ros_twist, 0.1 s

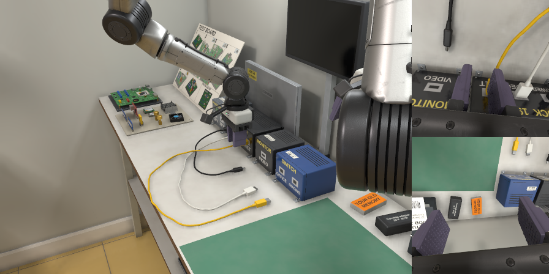R 171 -189 274, 0 29 -96, 21 94 29, 94. L 329 194 73, 0 1 -100, 52 85 1, 25. Base. Camera -518 -371 604, 70 56 -45, 61 -79 -5

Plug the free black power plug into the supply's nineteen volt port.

right_twist: {linear: {x: 0.000, y: 0.000, z: 0.000}, angular: {x: 0.00, y: 0.00, z: 0.00}}
right_gripper: {position: 0.094}
left_twist: {linear: {x: -0.164, y: -0.075, z: -0.022}, angular: {x: 0.04, y: -0.07, z: -0.21}}
left_gripper: {position: 0.025}
cmd_vel: {linear: {x: 0.000, y: 0.000}, angular: {z: 0.00}}
